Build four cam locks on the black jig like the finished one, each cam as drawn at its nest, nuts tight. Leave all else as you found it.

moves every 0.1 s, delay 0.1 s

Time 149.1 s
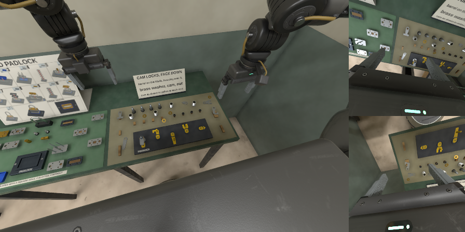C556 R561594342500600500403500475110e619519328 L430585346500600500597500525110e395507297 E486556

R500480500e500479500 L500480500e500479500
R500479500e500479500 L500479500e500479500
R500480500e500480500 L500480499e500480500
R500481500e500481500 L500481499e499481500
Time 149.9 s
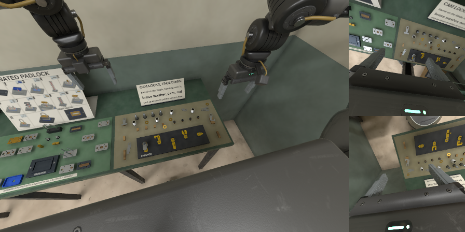C556 R561594342500600500403500475110e619519328 L430585346500600500597500525110e395507297 E486556

R499480499e500479500 L500480500e500480500
R500480500e500480500 L500481500e500480500
R500479500e500480500 L500480500e500480500
R500480500e500480500 L500480499e500480500
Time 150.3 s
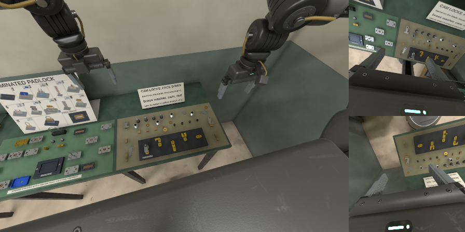C556 R561594342500600500403500475110e619518328 L430585346500600500597500525110e395507297 E486556

R500482500e500481501 L500481499e499481500
R500485500e500483502 L500485500e499483502
R500491500e500488502 L500491500e500489502
R500496500
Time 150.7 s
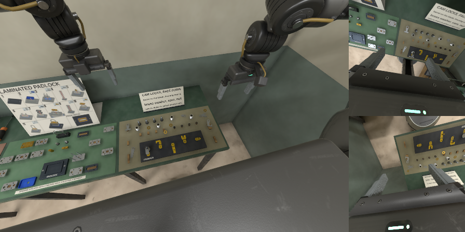C556 R561595342500600500403500475110e619519328 L430587346500600500597500525110e394507298 E486556

hold
R500499500
hold
hold
B500500501
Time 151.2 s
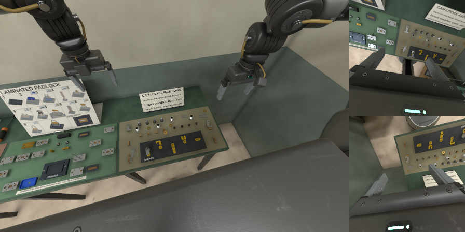C556 R561595342500600500403500475110e619518328 L430587346500600500597500525110e394507297 E486556

B499500508
B498500521
R498499500 B496500537
L497499498 B494500551
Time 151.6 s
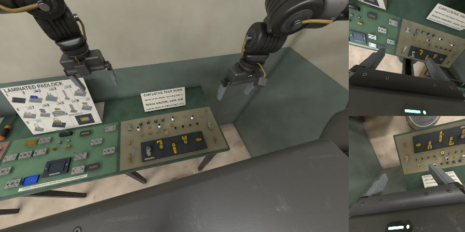C556 R561596342500600500403500475110e617518329 L430587346500600500597500525110e392507295 E486556

R496499499 B493500562
L496500498 B493500568
L498500499 B492499571
B492499572
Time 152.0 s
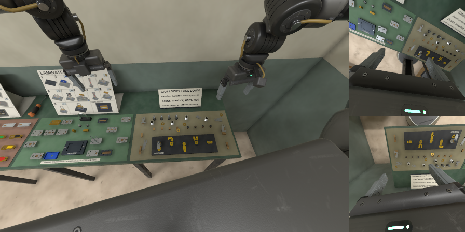C556 R561595343500600500403500475110e619518328 L430587346500600500597500525110e394507297 E486556

B492500568
B493500560
B495500549
B496500538
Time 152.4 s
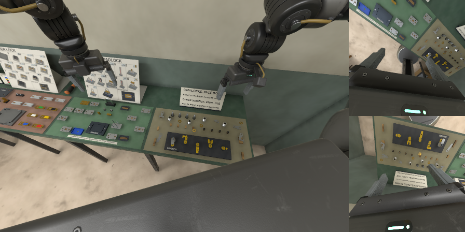C556 R561595343500600500403500475110e619518328 L430587346500600500597500525110e394507297 E486556

L502500501 B497500523
R502500500 L503500501 B499500508
R504500500 L504499501
R503500500
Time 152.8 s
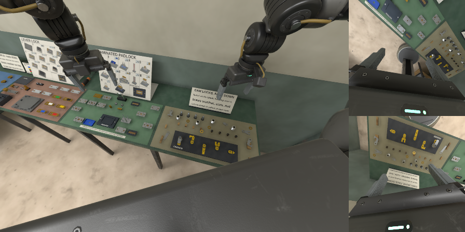C556 R561595342500600500403500475110e619518329 L430587346500600500597500525110e395507298 E486556

hold
hold
hold
E496500
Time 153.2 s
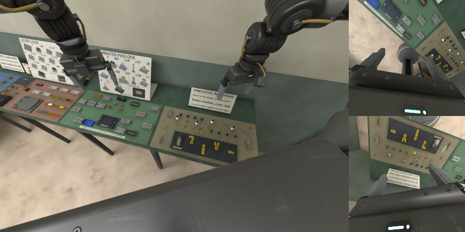C556 R561595342500600500403500475110e619518328 L430587346500600500597500525110e394507297 E486556

E477501
E449503
E426505
E422505
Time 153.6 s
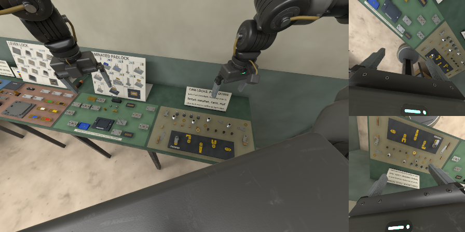C557 R552595347500600500405500467110e611518337 L422587340500600500594500533110e390507289 E481557

E441504
hold
hold
hold
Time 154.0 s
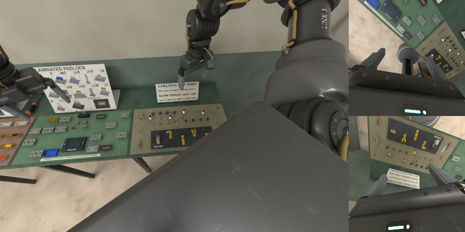C558 R520595357500600500418500443110e580518363 L397587315500600500582500557110e380507257 E465558

hold
hold
hold
R499505499500495500500e498498500 L498500499
R498513499500488500500e496496500 L497500497e501495497
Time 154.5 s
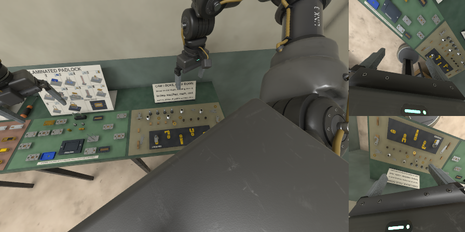C558 R518595357500600500419500441110e577518365 L395587313500600500581500558110e379506255 E464558

R496523498500475500500e491492500 L496500496e501493495
R495531498500463500500e486495502 L495500496e500494494
R494535498500454500500e485506506 L493500496e499494494
R493537498500449500500e485517509 L492500495e499494494
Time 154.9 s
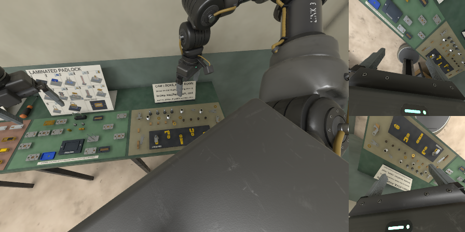C558 R517604356500600500443500418110e574516365 L394587312500600500581500558110e379504253 E464558

R494535498500446501500e488524510 L492500495e499495493
R495534498500445501500e489526509 L493500494e499495493
R495533497500446500500 L493499494
R495533497500445500500 L493499494
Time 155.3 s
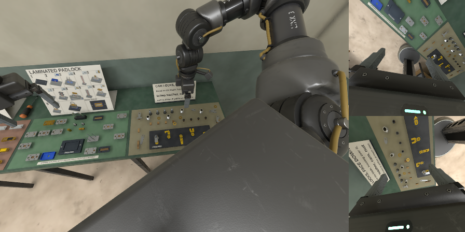C558 R514621355500600500527500404110e566527370 L390587309500600500581500558110e379502249 E464558

R494533497500445501500 L491500493
R493534498500446501500e486521505 L491500493
R494534498500449500500e483521504 L492500495
R495534498501452500500e485521504 L493500495
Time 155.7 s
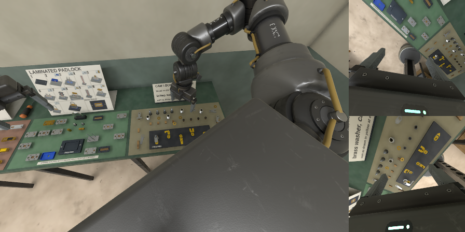C558 R512634354500600499583500444110e562535372 L387586307500600500581500558110e377502247 E464558

R496531498500461501500e491522503 L494500495
R496525498500471501500e497524502 L495499496
R497517498500481500500e498521501 L496500496
R499511499501489500500 L496500497
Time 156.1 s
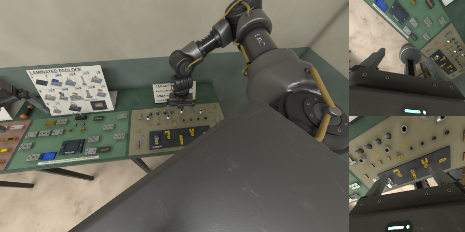C558 R510649353500600499600500502110e557547373 L384587305500600500581500558110e375502245 E464558

R499504500
R500501500500499500500 L499500499
hold
hold
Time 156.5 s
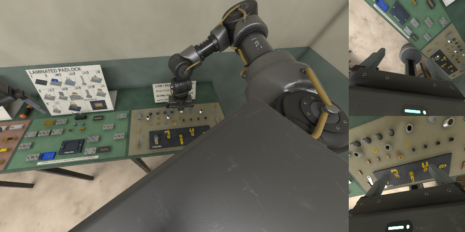C558 R510650353500600500600500509110e557548373 L383587304500600500581500558110e375502244 E464558

R494503504
R486507508500500500460
R473514516500500500460
R462519523500499500460
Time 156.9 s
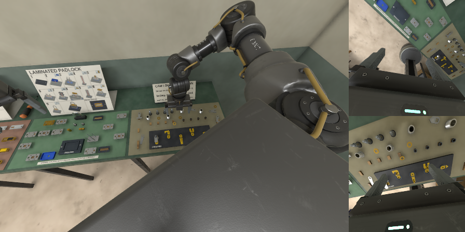C558 R505652356500600500600500509108e551550373 L383587304500600500581500558110e375502244 E464558

R454523528500499500460
R452524530500499501460e454516494
R456523528501499501460
R462520525501499501466
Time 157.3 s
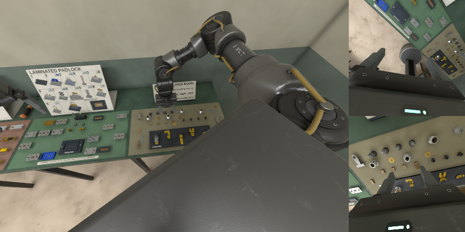C558 R489661366500600499599500510059e538555372 L383587304500600500581500558110e375502244 E464558

R469517519
R477512515
R486511509
R493510505501500500500
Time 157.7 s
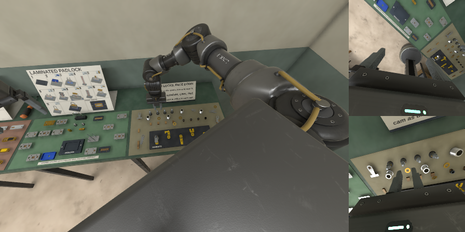C558 R475669375500600499599500511025e524562368 L383587304500600500581500558110e375502245 E464558

hold
R500502500
hold
hold
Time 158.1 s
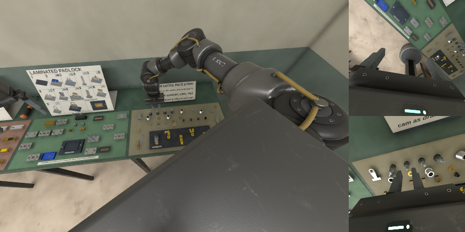C558 R473672376500600500599500511025e521564366 L383587304500600500581500558110e375502244 E464558

R500505500
R500512501
R500517501
R500519501
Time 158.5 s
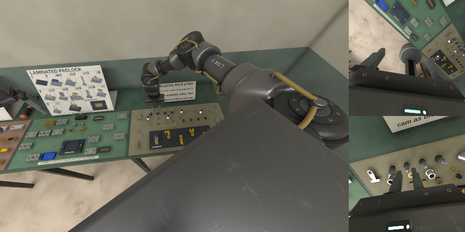C558 R473675376500600500599500511025e520566366 L383587304500600500581500558110e375502245 E464558

R501517500
R501513500
R500508500
R500505500
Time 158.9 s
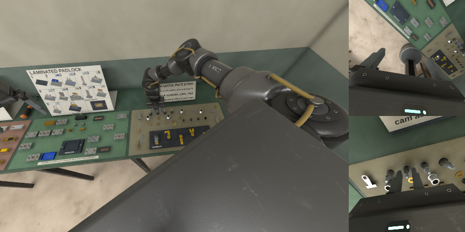C558 R473682377500600500599500511025e519572364 L383587304500600500581500558110e375502244 E464558

R500503499
hold
hold
R500499500500500500475
hold
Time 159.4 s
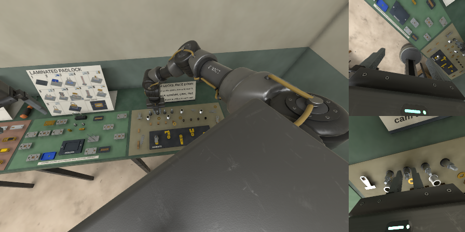C558 R473683376500600500599500511025e518573363 L383587304500600500581500558110e375502244 E464558

hold
hold
hold
hold
R500493500
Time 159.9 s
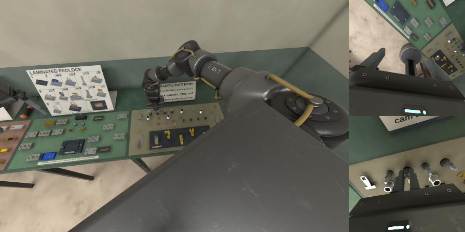C558 R473683376500600500599500511014e518573363 L383587304500600500581500558110e375502244 E464558

R500483500
R500472500
R501467498
R505470491e509476509
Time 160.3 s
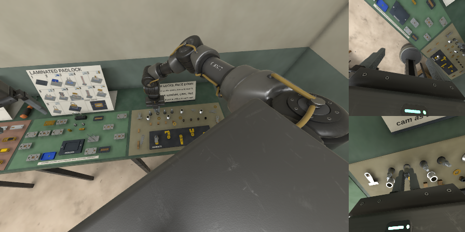C558 R473676376500600500599500512014e520568365 L383587304500600500581500558110e375502244 E464558

R509477481
R514488469
R518496460
R523501451
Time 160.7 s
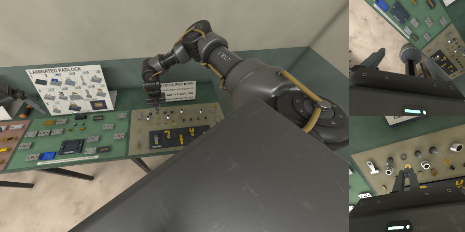C558 R477665369500600500599500511014e526559369 L383586304500600500581500558110e375502244 E464558

R524500445e510503502
R524500444e505503501
R523500449
R519502457
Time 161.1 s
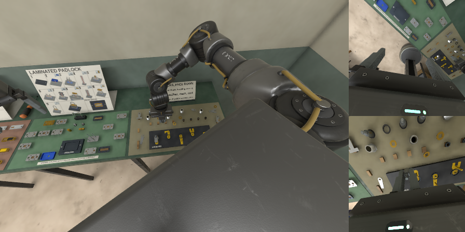C558 R486666347499600501599500511014e531561370 L383587304500600500581500558110e375502244 E464558

R514505467
R510515478
R506523487
R503521495
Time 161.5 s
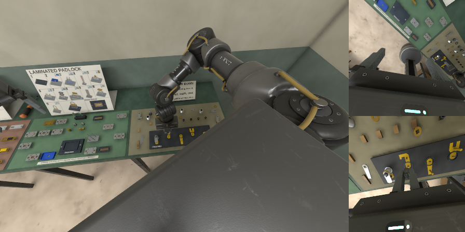C558 R493668332500600500599500511014e530566369 L383586304500600500581500558110e375502245 E464558

R501515498
R500507500
R500502500
hold
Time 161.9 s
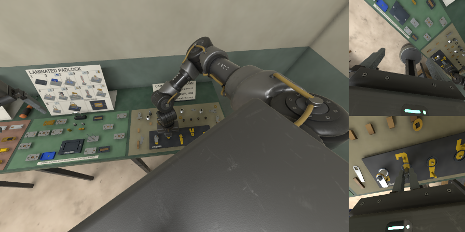C558 R494675331500600500599500511014e530572367 L383586304500600500581500558110e375502244 E464558

hold
R500502500
R500503500
R500504500
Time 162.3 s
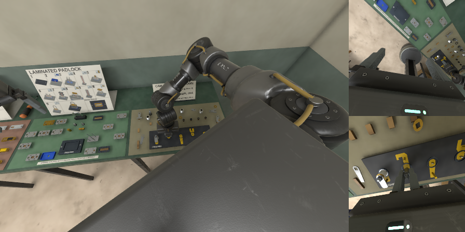C558 R494676331500600500599500511014e530572367 L383586304500600500581500558110e375502244 E464558

R500503500
R500503500
R500502500
hold
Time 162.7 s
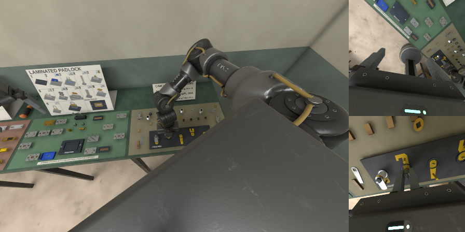C558 R494677331500600500599500511014e530573367 L383586304500600500581500558110e375502244 E464558

hold
R500503499
R500505499
R500505500
R500503500
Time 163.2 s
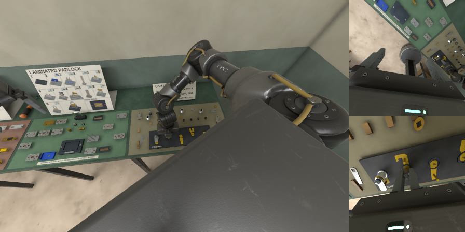C558 R494679331500600500599500511014e530574367 L383586304500600500581500558110e375502244 E464558

hold
hold
R500501500500500500510
R500501500500500500508
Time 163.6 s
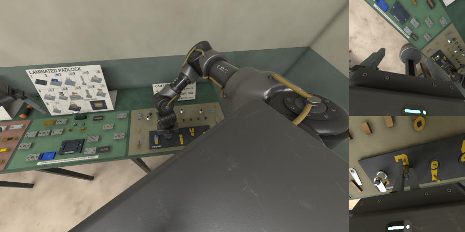C558 R494679331500600500599500511014e530575367 L383586304500600500581500558110e375502244 E464558

hold
hold
hold
hold
R500492500
